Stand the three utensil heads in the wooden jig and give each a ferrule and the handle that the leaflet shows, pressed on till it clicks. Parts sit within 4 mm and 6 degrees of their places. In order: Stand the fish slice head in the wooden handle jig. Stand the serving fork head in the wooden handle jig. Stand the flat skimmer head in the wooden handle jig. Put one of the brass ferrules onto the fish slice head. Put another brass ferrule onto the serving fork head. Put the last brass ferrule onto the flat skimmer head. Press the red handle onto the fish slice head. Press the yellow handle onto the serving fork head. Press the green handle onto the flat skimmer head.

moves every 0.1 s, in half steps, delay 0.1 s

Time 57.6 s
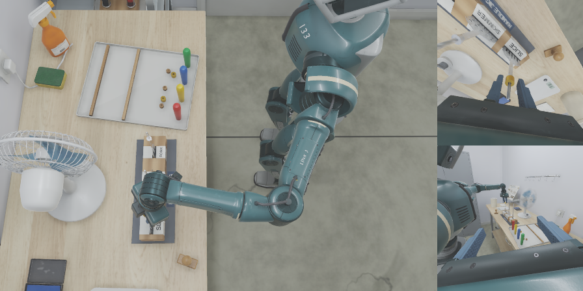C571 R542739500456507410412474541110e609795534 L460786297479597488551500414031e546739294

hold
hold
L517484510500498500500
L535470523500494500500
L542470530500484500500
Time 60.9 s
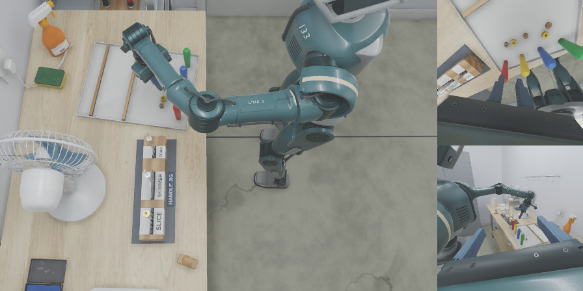C571 R543739500456507410412474541110e609795535 L468796403527594482569494572025e500736352

L499550570496466499500
L502554566497466498500
L504556562497466498500
L507558559496466499500
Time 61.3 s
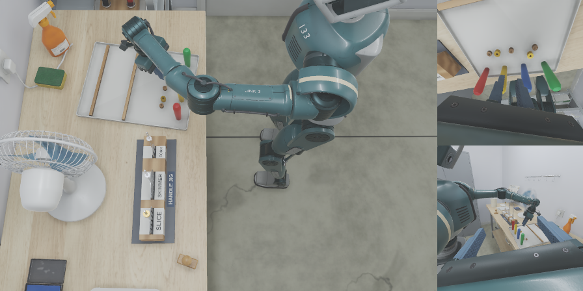C571 R542739500456507410412474541110e609795535 L468807418533593486547496588025e499743368

L510558554496466499500
L512552545497466500500
L510544534497468500500
L506524516497482500500
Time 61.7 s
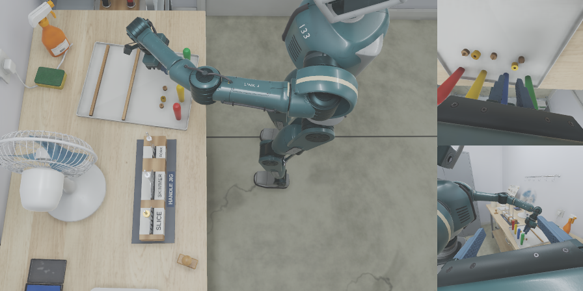C571 R542739500456507410412474541110e609795535 L471819429536593492523500597025e501751379

L502508504500494500500
hold
L500500500
L500504500
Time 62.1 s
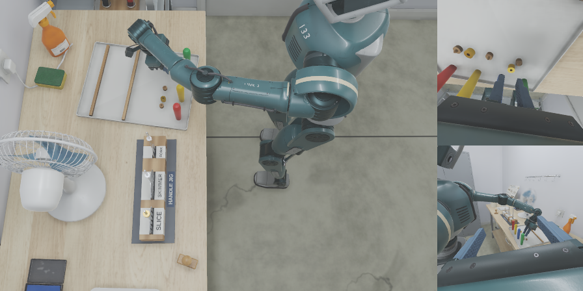C571 R543739500456507410412474541110e609795534 L471821431537593494517500599025e501753380

L507522500
L514538498
L510538497
L502530497
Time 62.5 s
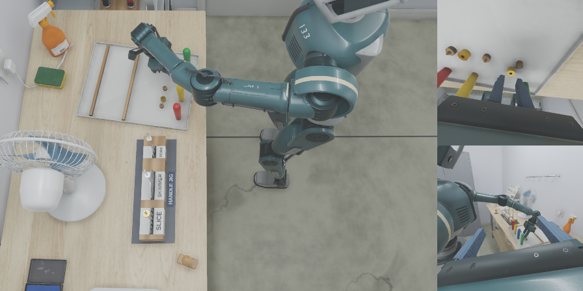C571 R542739500456507410412474541110e609795534 L473827430537593494517500598025e501756380

L500526500
L500524500
L500514500
hold
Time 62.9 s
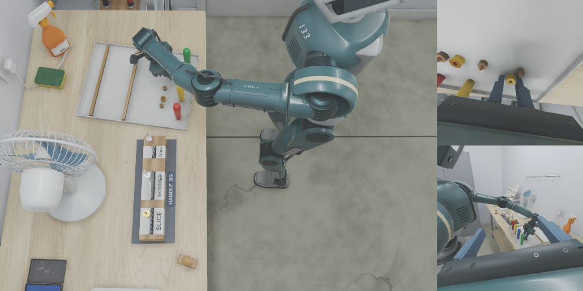C571 R542739500456507410412474541110e609795534 L474832430537593494517500598025e502759381

hold
L500500500
L500500500500500500475
hold
hold
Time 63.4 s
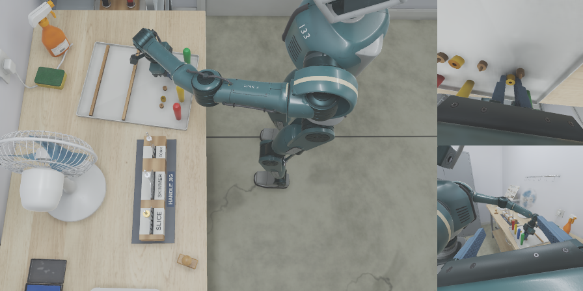C571 R542739500456507410412474541110e609795534 L473833430537593494517500598017e502759381

hold
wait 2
L498474499500504500500
L498448496500508500500
L496442485499518502500e489456487
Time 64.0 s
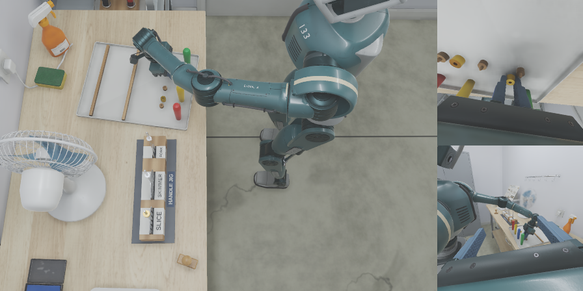C571 R542739500456507410412474541110e609795534 L473830430537593493519500598017e502758381

L494446474498530499500e494458488
L491448464498534499500e493470483
L489454457498534499500e494472478
L488454452498536499500
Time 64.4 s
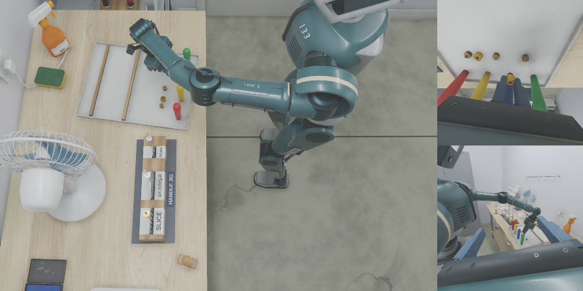C571 R543739500456507410412474541110e609795534 L472818425535593485537501593017e500750377

L488454452497536500500
L487456449496534499500
L489456447497534498500
L490456446498536499500
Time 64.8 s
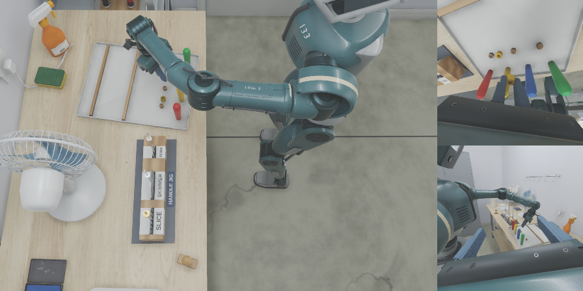C571 R543739500456507410412474541110e609795534 L469808414530592475561502579017e499743370

L491456447498536499500
L491456447498534499500
L491456447498534499500
L491456447500536500500
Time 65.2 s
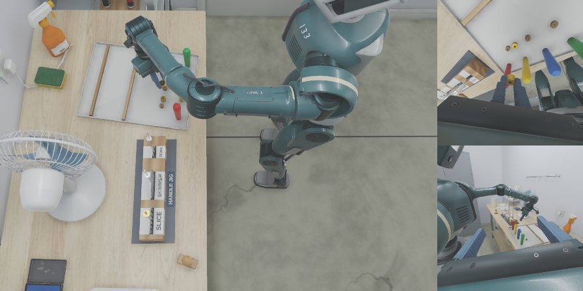C571 R543739500456507410412474541110e609795534 L467798402523592467580502560017e500736361

L493458448500534500500e511458461
L495458449497534500500e516454460
L495458452498534499500e516462460
L495460452500534500500
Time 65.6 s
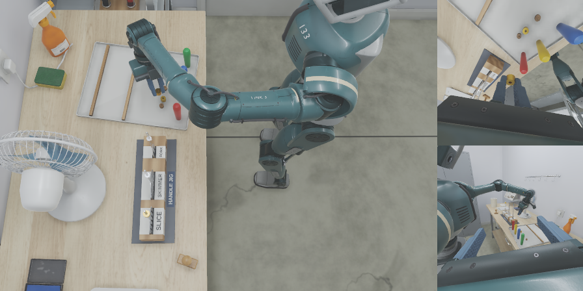C571 R542739500456507410412474541110e609795534 L465789390513591462593502536017e502727351

L495462449500536500500
L495462452498536499500
L496464455498534499500
L496464455500534500500
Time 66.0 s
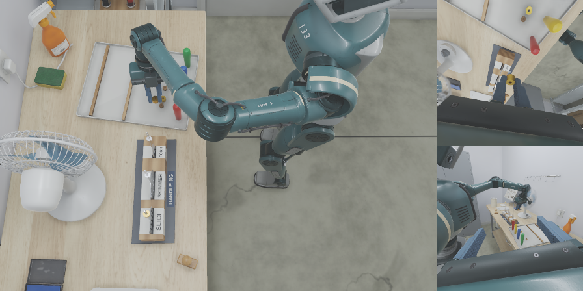C571 R543739500456507410412474541110e609795534 L463780379503591460600501509017e506721341

L496466455500534500500
L496468458501534498500
L496470460501534498500
L496472460500534500500
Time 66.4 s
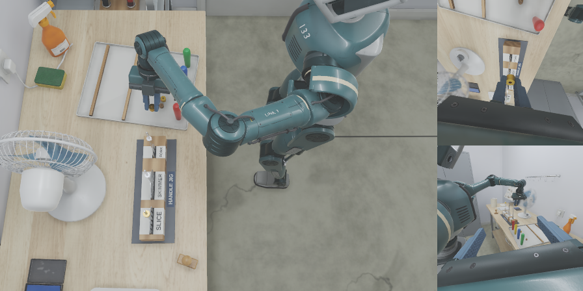C571 R543739500456507410412474541110e609795534 L462773370493592461598501483017e512719331

L496474460500536500500
L495476462500536500500
L494480464500534500500
L495484466501534498500
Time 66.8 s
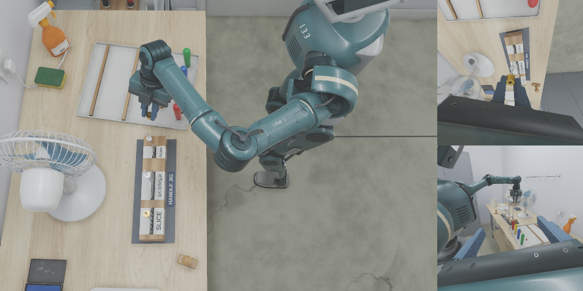C571 R543739500456507410412474541110e609795534 L461767361483592465590501456017e518718321

L495490469501534498500
L496500475500534500500
L497512480500532500500e524508473
L497522488500520500500
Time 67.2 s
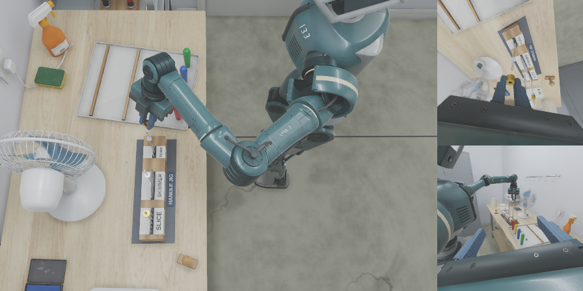C571 R543739500456507410412474541110e609795534 L460765354475593472576500435017e523721313

L498526496500506500500
L499518502
hold
hold
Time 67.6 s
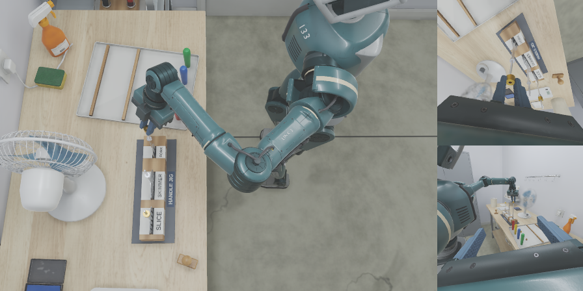C571 R542739500456507410412474541110e609795535 L460770353473593474569500428017e525722311

hold
L497506498
L495514494
L496516495
L498514499
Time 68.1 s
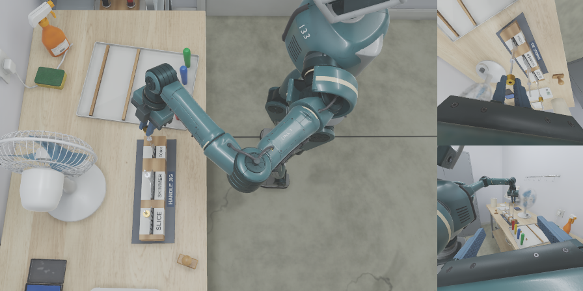C571 R542739500456507410412474541110e609795535 L459771352473593474569500428017e525723311

L500516500
L500514500
L500508500
hold
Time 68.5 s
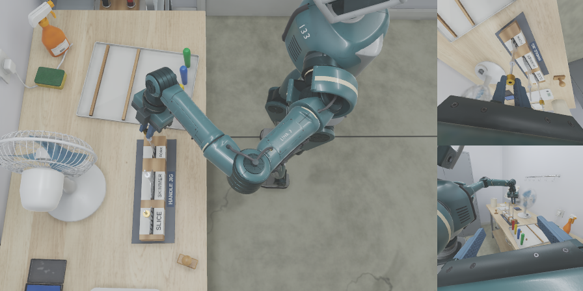C571 R542739500456507410412474541110e609795535 L459774352473593474569500428017e525724311

hold
hold
L500522500
L500544500
L498552499
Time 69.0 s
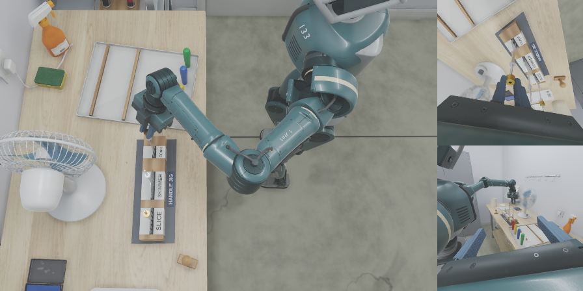C571 R543739500456507410412474541110e609795535 L459776352473593474569500428017e525725311

L500546500500500500514
L500528500
hold
hold
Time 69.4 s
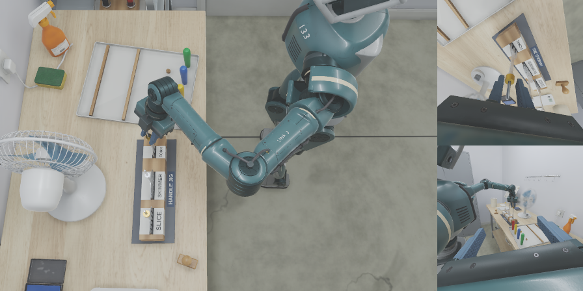C571 R542739500456507410412474541110e609795535 L459786352473593474569500428030e524728310

hold
hold
hold
hold
L516484516
